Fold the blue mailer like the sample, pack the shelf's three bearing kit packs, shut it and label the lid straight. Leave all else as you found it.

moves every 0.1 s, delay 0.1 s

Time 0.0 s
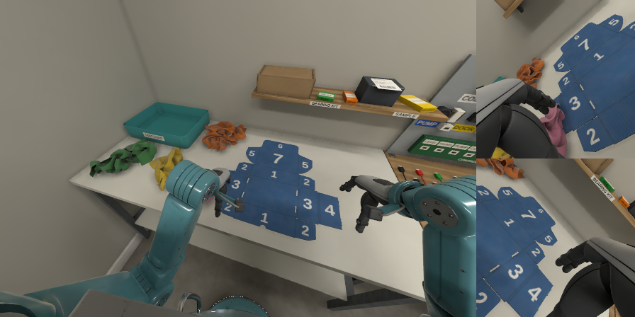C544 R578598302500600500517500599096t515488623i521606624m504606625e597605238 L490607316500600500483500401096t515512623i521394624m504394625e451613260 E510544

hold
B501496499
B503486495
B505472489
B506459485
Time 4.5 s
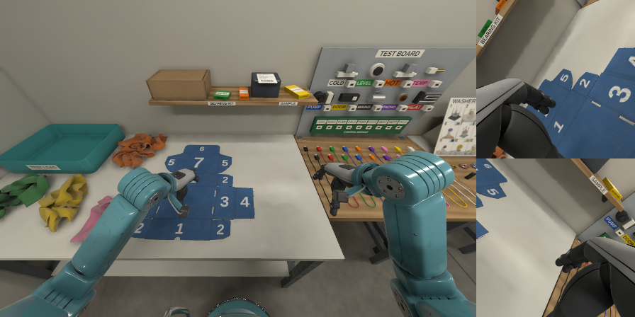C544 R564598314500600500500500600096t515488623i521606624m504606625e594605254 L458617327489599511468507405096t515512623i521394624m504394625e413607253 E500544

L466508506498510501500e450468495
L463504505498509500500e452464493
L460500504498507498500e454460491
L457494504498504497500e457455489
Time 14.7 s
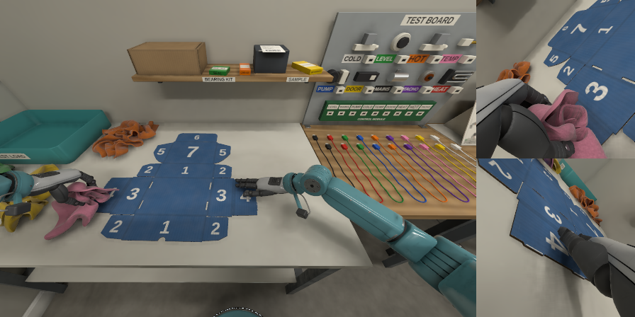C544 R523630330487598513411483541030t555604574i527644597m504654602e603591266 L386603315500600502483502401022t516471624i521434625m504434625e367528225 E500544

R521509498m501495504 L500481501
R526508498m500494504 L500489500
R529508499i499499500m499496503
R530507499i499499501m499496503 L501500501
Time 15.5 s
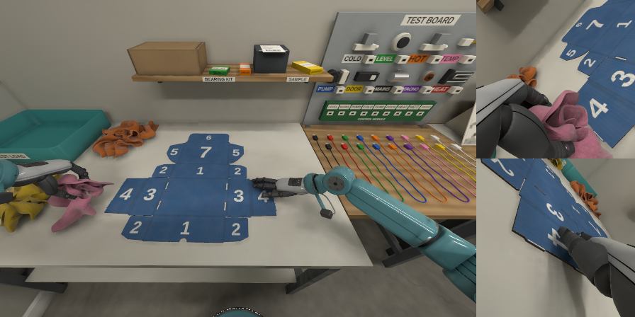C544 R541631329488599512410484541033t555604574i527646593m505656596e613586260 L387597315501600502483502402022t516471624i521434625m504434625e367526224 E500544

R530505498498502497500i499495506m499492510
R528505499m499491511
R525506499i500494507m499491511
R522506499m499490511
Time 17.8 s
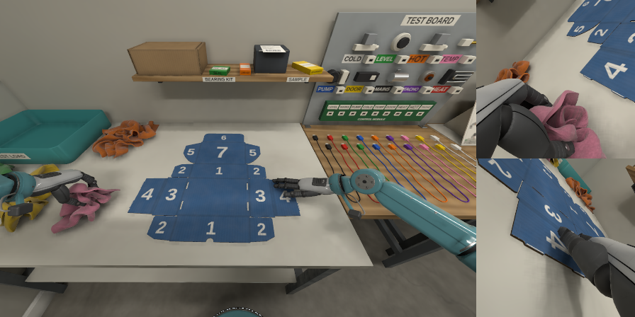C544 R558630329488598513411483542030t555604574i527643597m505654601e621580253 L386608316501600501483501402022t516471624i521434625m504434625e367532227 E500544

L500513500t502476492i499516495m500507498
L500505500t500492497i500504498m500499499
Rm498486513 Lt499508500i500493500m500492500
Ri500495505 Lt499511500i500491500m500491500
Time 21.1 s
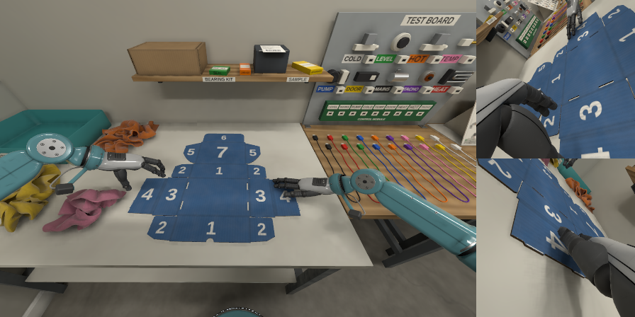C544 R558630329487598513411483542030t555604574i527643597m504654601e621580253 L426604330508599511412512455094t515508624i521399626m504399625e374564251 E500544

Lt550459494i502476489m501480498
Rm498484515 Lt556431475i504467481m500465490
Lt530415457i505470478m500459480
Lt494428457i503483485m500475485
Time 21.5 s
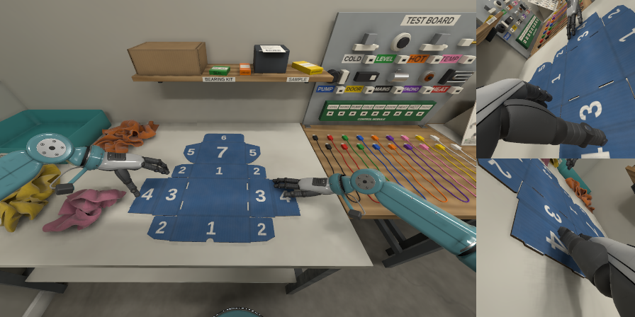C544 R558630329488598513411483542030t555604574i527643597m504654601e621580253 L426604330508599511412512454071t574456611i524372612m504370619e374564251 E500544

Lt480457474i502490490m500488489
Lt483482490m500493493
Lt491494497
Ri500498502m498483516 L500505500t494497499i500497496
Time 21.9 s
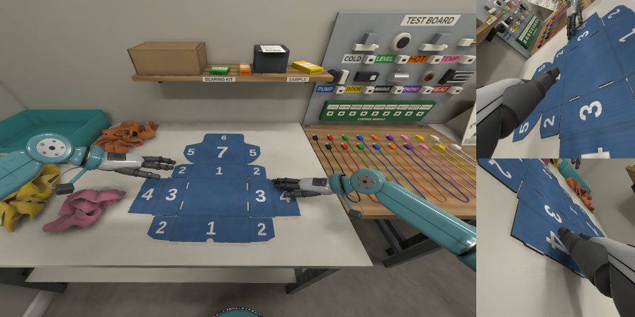C544 R558630329488598513411483542030t555604574i527643597m504654601e621580253 L426604330508599511412512454030t561400576i526361602m504350605e374564251 E500544

L501519500i500497496
L501532500
L501538500t500499499
L500538500
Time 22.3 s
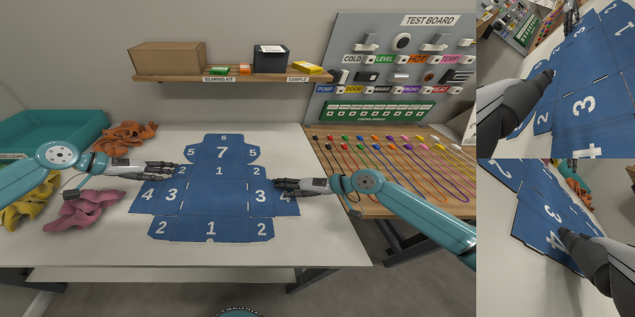C544 R558630329488598513411483542030t555604574i527643597m504654601e621580253 L426612330508599511412512455029t556397575i526360601m504346602e375567250 E500544

L501538500
Rm498482516 L501534500
L500523501
L500512501
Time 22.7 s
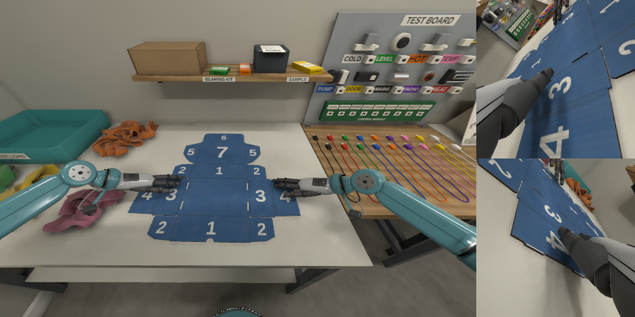C544 R558630329488598513411483542030t555604574i527643597m504654601e621580253 L426627330509599510412512455028t556396574i526360601m504346602e377573250 E500544

L500510500i500498497
L501510500
L501509500i500499498
L501509500i500499498
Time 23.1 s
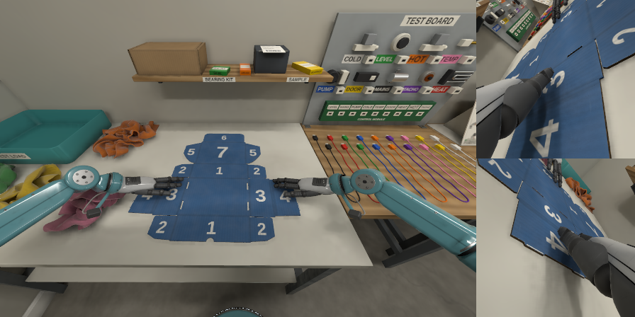C544 R558630329488598513411483542030t555604574i527643597m504653602e621580254 L426630330511599512412515455031t556396574i527356597m504344599e378575250 E500544

Ri500499502 Lm500503503
Lm500504504
Li501500499m500505506
Li501501499m500504505
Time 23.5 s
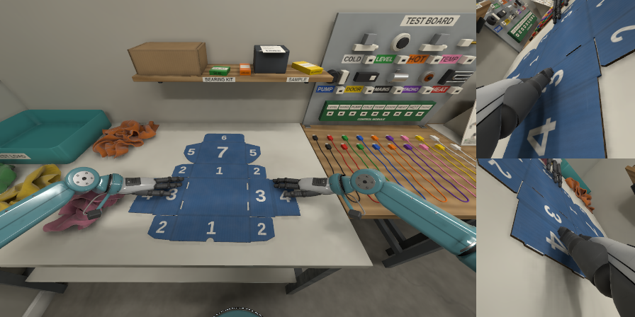C544 R558630329488598513411483542030t555604574i527643597m504653602e621580254 L426631330512598513412517455032t556396574i526355595m504344598e378575249 E500544

R506509501i500498503 L503506502i501501499
R511509507496502496500 L509506508i501500498m500505506
R516509514496503496500i500496504 L514506514497499504500i501499497m500506507
R519509518496504495500i500499500m498483515 L518506518497498504500i501499497
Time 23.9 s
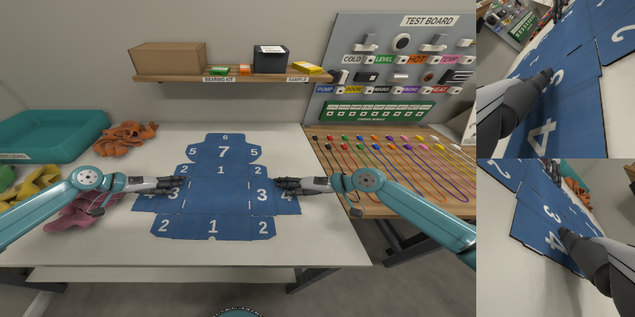C544 R560630331487598513411483543029t555604574i527642599m505653602e621581254 L429631333512598513412517455032t556396574i527355595m505344598e379576251 E500544

R520510520496506495500i499500499 L520506520497497504500i500499496m500507508
R521510520496508495500i499501498 L522505520497496504500i500498495
R521510520496509495500i499501497m496484514 L522505520497495504500i500498494m499508509
R521510519496510495500i499501497 L522505521497495503500i500501501e516503522
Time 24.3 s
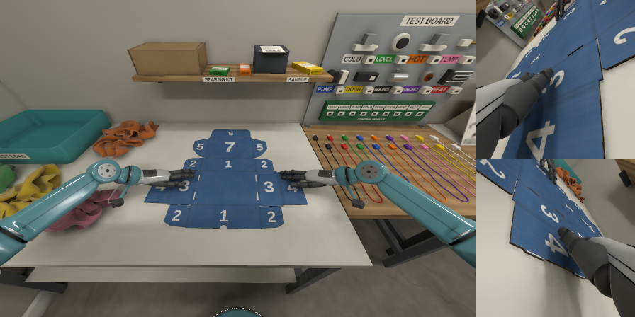C544 R567630339488598514415482549028t555604574i528642599m507652603e619581257 L437631340511599513415516451033t556396574i528353591m505343598e385580258 E500544

R520510519496510495500i499501497m494485514 L522505520497495503500i499502504m499509510
R519510518496510495500i499501496m494485513 L521505519498495504500i499503505m498509510
R518510517496510495500i499501496m493485513 L519506518498495503500i499502504m498509511
R515509514496509496500i499498500 L516506515497495503500i500501502m498510511
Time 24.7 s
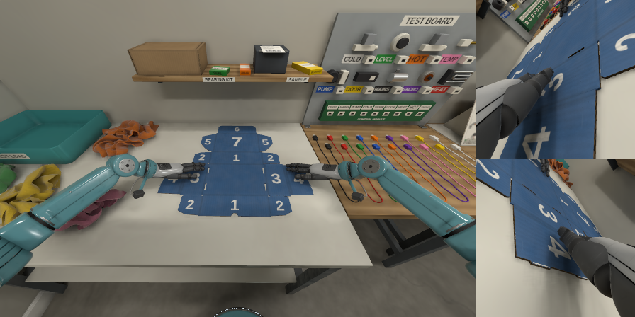C544 R574630347490598515421483558029t555604574i527643597m507653602e617581260 L446631348510599514418516445032t556396574i527355594m505344598e391582265 E500544

R513509511495507496500i500502497m492484514 L512506512497496503500i500501502m498511512
Ri500501500 L506506507i500502503m498512513
R506507502i501501501m491484514 L501505502i500503503m497512512
R504501500 L499499500i500503503m497512513
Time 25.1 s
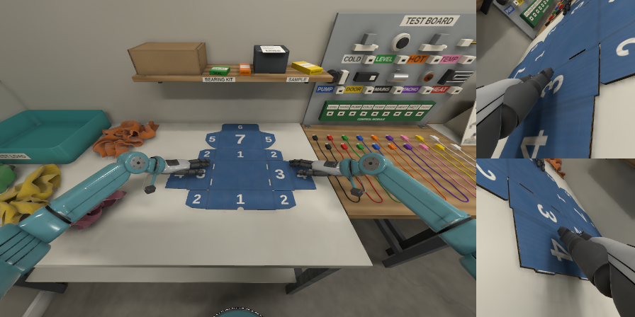C544 R577630351491598515424483563030t555604574i526644595m507653601e616581262 L451630352510598515420517442031t556396574i527355596m506345600e395583269 E500544

R503493502m491484515 L499491503i500502503m497512512
R498481507m493484514 L499479509i500501501
R491474514497502498500m496488510 L501471517498498502500i500500499m498509508
R480478524m497493505 L504475530i500499498m500498498
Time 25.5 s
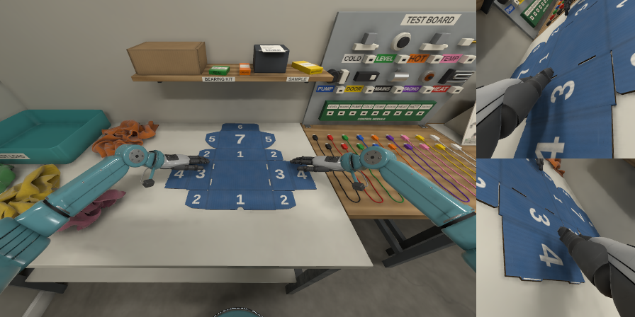C544 R576624352493599513424487564023t555604574i527644597m498639615e617579262 L450624354508599512420514441024t556396574i527358599m503356611e395581271 E500544

R474486531499500500500m505508493 L507483538499498500500m501492493
R471490534m507512490 L508487542499497499500m502491491
R471491533500500501500m506511491 L507487543500497499500m501494494
R471490533m503508492 L507487543500497499500m501497496
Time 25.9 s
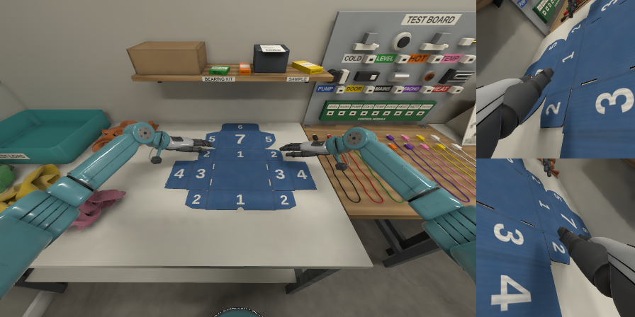C544 R565618365493599511424487564026t556604575i527644597m503646609e607577275 L453616370508599511422513438028t556396574i527357597m504349605e405576282 E500544

R471491533m501506494 L506490537
R471491533 L504495521
R475492529500500501500
R485495517
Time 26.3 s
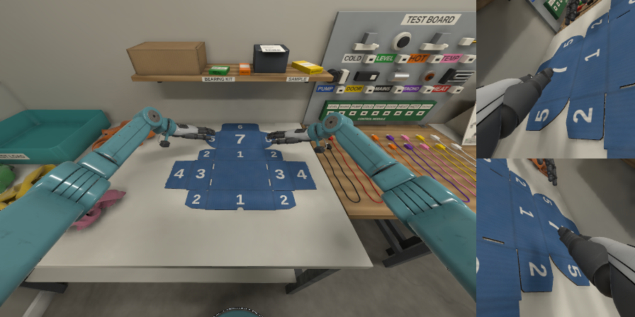C544 R553614379492599511425487564030t555604574i527644597m504654602e591572288 L455613382509599511424514437029t556396574i527357597m504347602e420567294 E500544

hold
hold
L500500500
hold
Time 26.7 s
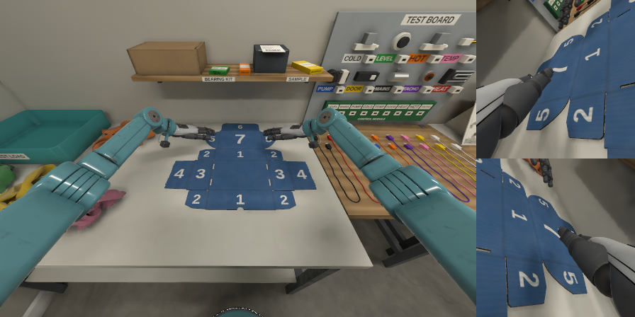C544 R550613381491599511425486564030t555604574i527644597m504654602e585568293 L455613382509599511424514437029t556396574i527357597m505347602e420567294 E500544

hold
L500500500
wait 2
Li500500501
Lt513512507i497506507m499512511
Lt522538524i493517516m499558524
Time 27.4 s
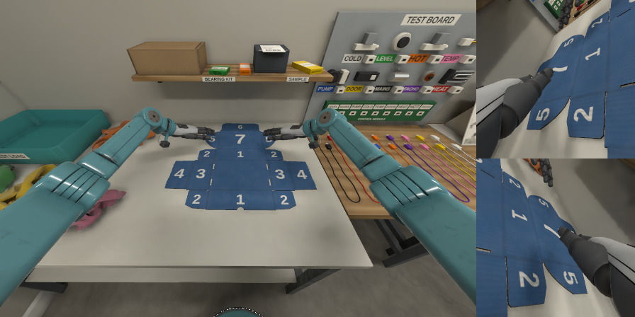C544 R551613381491599511425486564030t555604574i527644597m504654602e585569292 L455613382509599511424514437030t556396574i527357597m504347602e420567294 E500544

Lt510567540i491525520m500597500
Lt471587543i492525517m502589465
Lt442580527i496522512m503547451
Lt452547510i498514506m502513469
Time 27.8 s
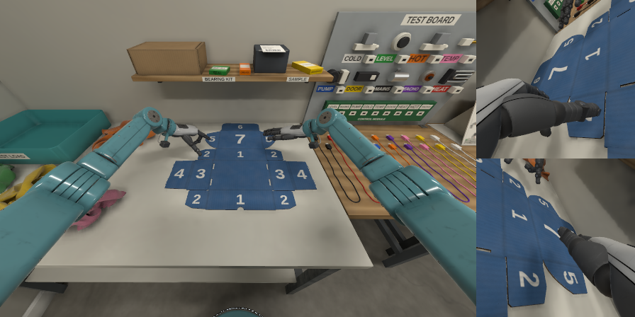C544 R551613381491599511425486564030t555604574i527644597m504654602e585569292 L455613382509599511424514437052t545487625i516387621m506455586e420567294 E500544

Lt475525498
Lt488510497
Lm500500499
Rt506497502i499497503m500497503
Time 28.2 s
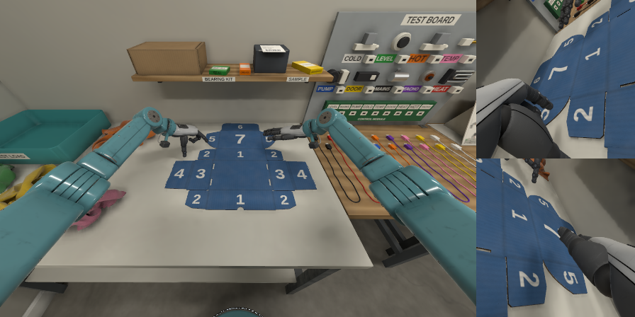C544 R551613381491599511425486564030t555604574i527644597m504654602e585569292 L455613382509599511424514437070t518511624i515395623m506457575e420567294 E500544

Rt521476515i495488512m499474518
Rt519447533i491475520m499422519
Rt492421544i491468521m501400481
Rt447410535i493477513m503425452
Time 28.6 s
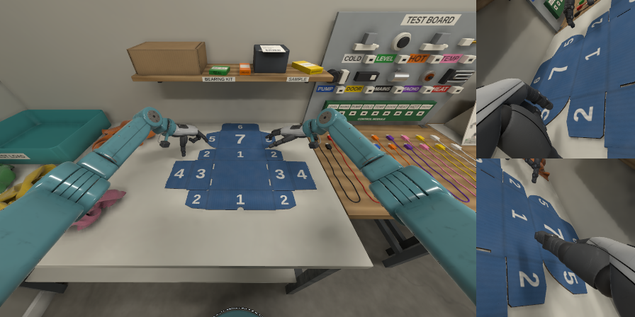C544 R551613381491599511425486564027t576569598i520625613m503596625e585569292 L455613382509599511424514437071t515512623i515395623m506456575e420567294 E500544

Rt447436517i497486507
Rt461469503
Rt484485497
Rt492493498
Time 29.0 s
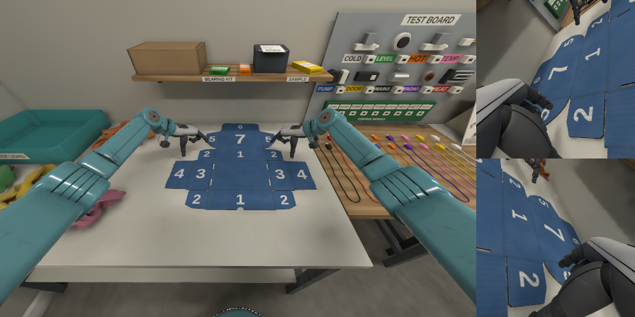C544 R551613381491599511425486564066t521494625i515606623m506544575e585569292 L455613382509599511424514437071t515512623i515395623m506456575e420567294 E500544

Rt496498499i500497501 Lt500498501i500502501
R500501500
Rt499504501i500497501 L500501500t500496501i500504501
R500502500i500497501 L500502500i500503501
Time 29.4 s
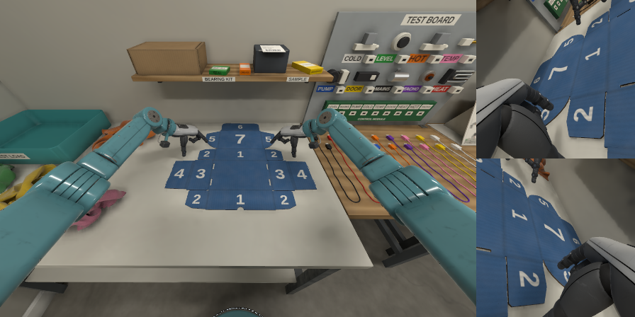C544 R551613381491599511425486564069t515490624i515603624m506543575e585569292 L455613382509599511424514437069t515510624i515396624m506456575e420567294 E500544

R500502500t500504501i500495501 L500502500t500496501i500504501
R499502500t500505502i500494502m500500499 L500502500t500495501i500507501m500500499
Rt500499500i500499500 L500502500t500499500i500503500
R500502500t500502499i500498499 L500502500t500498500i500502500
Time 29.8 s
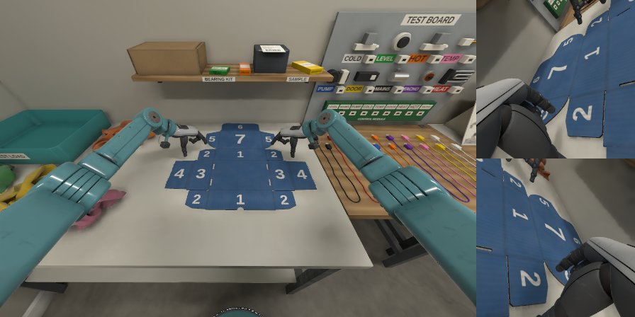C544 R550614381491599511425486564060t515496625i515598626m506543574e585569292 L455614382509599511424514437060t515505625i515403626m506456574e421567294 E500544

Rt500501499i500498499 L500502500t500490501i500509501m500500498
R500502500t500503500i500496500 L500502500t500497500i500504500m500500501
R500502500t500504500i500495500 L500502500t500498499i500503499m500500501
Rt500505500 L500502500t500500499
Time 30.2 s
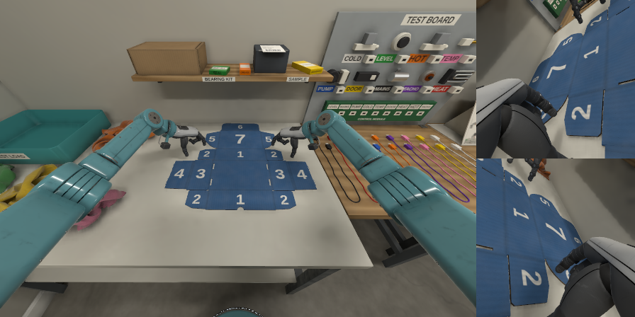C544 R550615381491599511425486564057t515497625i516594626m506543574e584569292 L455614382509599511424514437052t516500625i516409626m506456574e421568294 E500544

R500501500i500496498 Lt500497500i500503497
R500502500t500503500i500497497 L500501500t500496498
Rt500504497i500495493 L500502500t500495497i500504494
R500502500t500504496 L500502500t499495494
